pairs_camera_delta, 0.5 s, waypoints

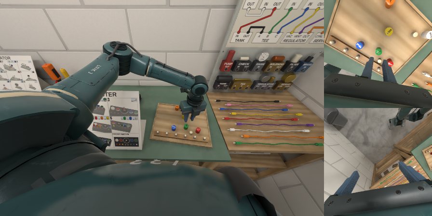R 553 143 35, 0 68 73, -86 -38 35, 110. L 140 57 579, -1 68 73, 97 -16 16, 25. Base. Head 31 47. Camera 568, 0 -68 -73

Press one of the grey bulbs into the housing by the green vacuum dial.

R: position x=+0 y=+0 z=+1 rotation rx=-0.1 ry=+0.0 rz=+0.0 | L: position x=+78 y=+70 z=-22 rotation rx=-0.1 ry=+16.2 rz=+17.0 | base forward=+0 left=+0 turn_left=+0.0 | head pan=-0.1 tilt=-0.1
